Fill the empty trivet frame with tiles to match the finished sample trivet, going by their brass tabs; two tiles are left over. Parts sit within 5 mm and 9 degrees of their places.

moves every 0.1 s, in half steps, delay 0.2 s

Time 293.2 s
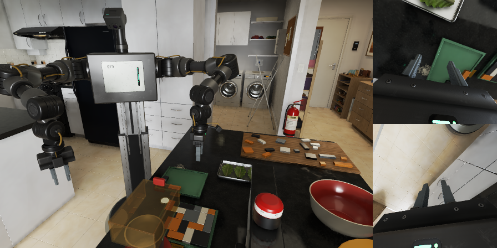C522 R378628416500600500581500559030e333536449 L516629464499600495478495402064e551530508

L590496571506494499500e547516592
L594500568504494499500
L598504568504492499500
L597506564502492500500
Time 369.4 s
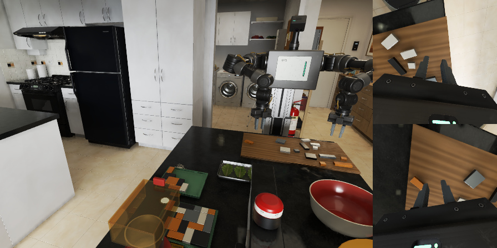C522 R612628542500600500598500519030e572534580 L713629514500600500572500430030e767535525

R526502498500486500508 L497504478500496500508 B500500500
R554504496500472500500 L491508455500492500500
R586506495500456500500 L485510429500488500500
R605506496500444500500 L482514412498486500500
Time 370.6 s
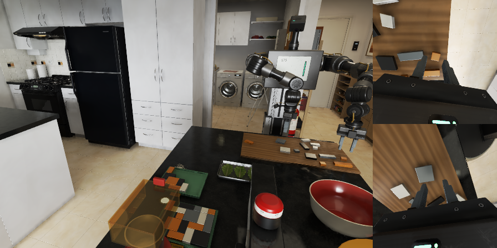C522 R659632540500600500548500588038e613535561 L706636482500600500584500445038e742544526

R601512496498446500500
R583516497498454500500
R554520498500466500500
R530522497500478498500
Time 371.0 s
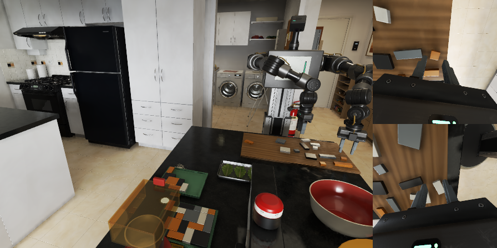C522 R681634539500600500510500600038e634536559 L706638482500600500584500446038e742545526

R512516500500488498500
hold
hold
hold
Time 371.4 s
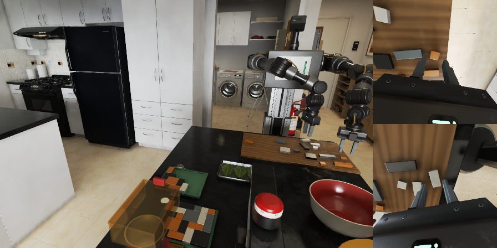C522 R687638538500600500495500600038e638538559 L706638481500600500584500446038e742545526

hold
hold
R498522500 L500522500
R498542500 L500542500
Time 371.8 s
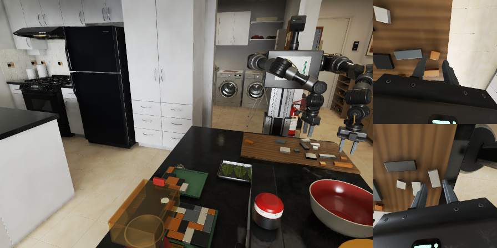C522 R687638538500600500495500600038e638538559 L706638482500600500584500446038e742545526

R500546500 L500548500
R500534500 L500534498
R500524500 L500524500
R500516502 L500516500
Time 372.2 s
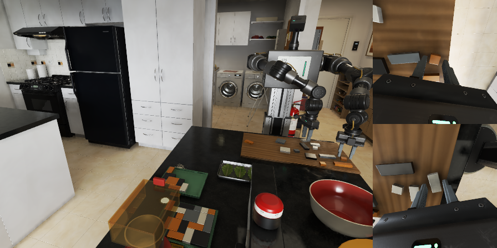C522 R687645538500600500495500600038e639543560 L706645481500600500584500446038e739550527

R500510500 L500510500
hold
R500502500 L500502500
hold
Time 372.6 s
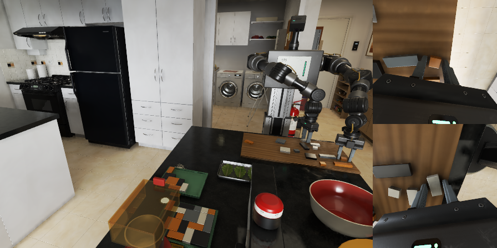C522 R687648538500600500495500600038e640545560 L706648481500600500584500446038e738553528

R500500502500500500483 L500500500500500500483
hold
hold
hold
hold
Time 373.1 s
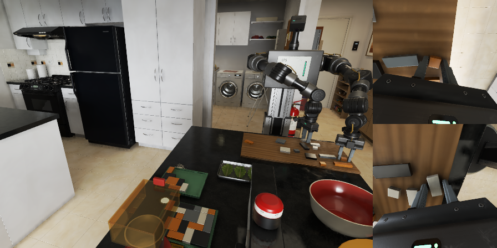C522 R687648538500600500495500600034e640546560 L706648481500600500584500446025e737553528

hold
R500486500 L498486502
R498464500 L494464503
R486436500e479446495 L481436509e510448488
R468414503 L465418520
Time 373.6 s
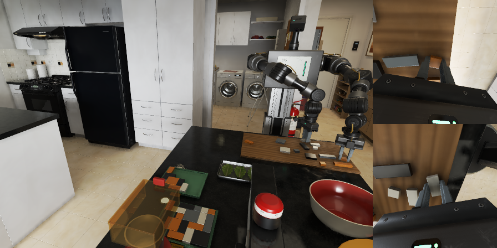C522 R687647538500600500495500600025e640545560 L706648481500600500584500446025e738552528

R442418505 L468420541
R414440505 L493438572
R396466506 L525464591e593456489
R389484505 L548482598e599462497
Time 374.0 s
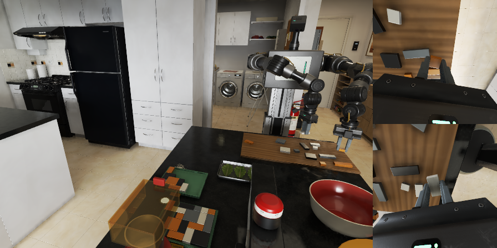C522 R679631539500600500495500600025e627531559 L701632487500600499584500446025e745539525

R389496505 L555496595
R389500505 L550500585
R386502506 L539502567
R384500506e412486532 L526502547
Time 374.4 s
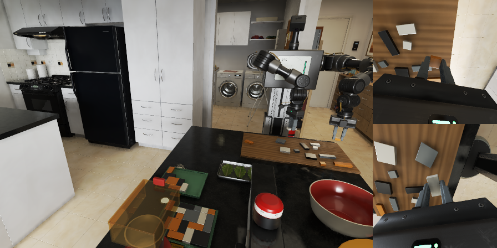C522 R660628540500600500495500600025e611528562 L708628504500600499584500446025e760534524

R384500506e416486535 L515502530
R386500506e419488539
R393500505
R408500506
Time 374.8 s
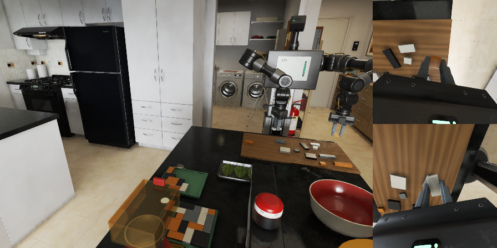C522 R634628541501600500495500600025e588525570 L714628514500600500584500446025e769535525

R428498503
R448498502
R470498501
R488500502
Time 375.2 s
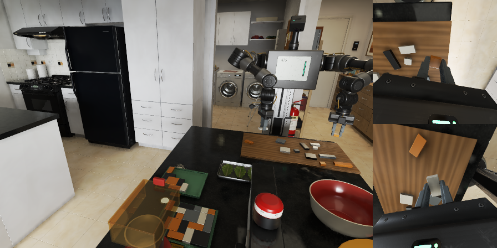C522 R616628542501600500495500600025e577525577 L714628514500600500584500446025e769535525

R498500500 L502500500
hold
hold
B499500499
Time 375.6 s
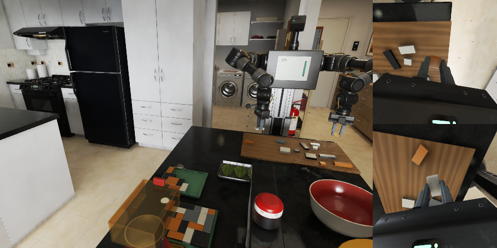C522 R613628542500600500495500600025e576525578 L714628514500600500584500446025e769535525

B494500493
B483500480
R499498504 B471501466
R498496511498502500500 L498494511 B459502454
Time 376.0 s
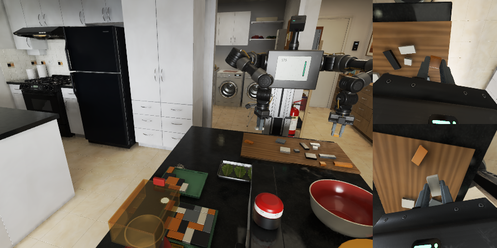C522 R612629545500600501497499600025e575525584 L713629515500600500584500445025e766535526

R496494515 L496492513 B450502444
B442503436
B437504428
L502500500 B435504424
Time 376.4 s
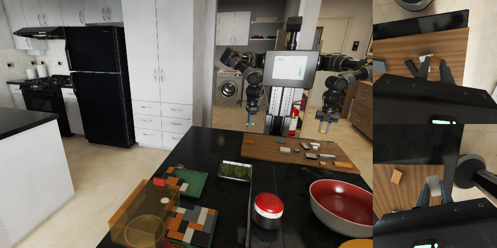C522 R603629576500600500512500599025e572525623 L698629532500600500575500433025e752535536

B436504426
B439504429
B443504434
B452503444
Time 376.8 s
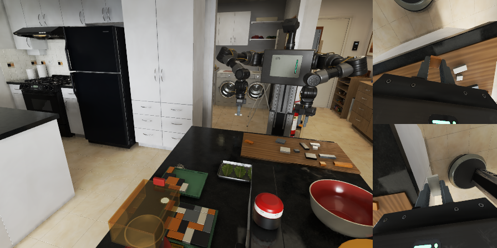C522 R598628618500600500531500595025e576525664 L683628557500600500561500420025e738535548

L501502496 B461502456
B473501470
R498502490 L501504492 B485501484
R498502490 L501504492 B497500493
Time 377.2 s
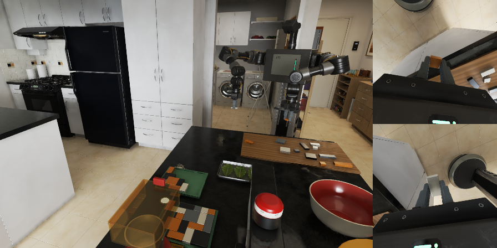C522 R601628657500600499547501588025e586525705 L674628581500600500546500411025e726535562

B506500491
B513500484
B519500475
R497502505 B526500467
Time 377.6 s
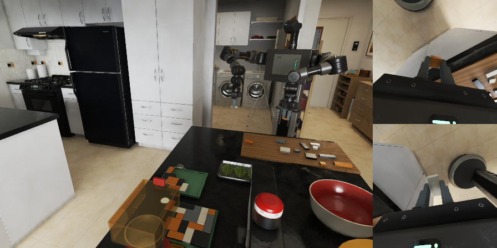C522 R602628661500600500549500587025e589525711 L673628584500600500543500410025e725535564

B533499459
B538499453
R496502499 L496502499 B544498448
B549497443
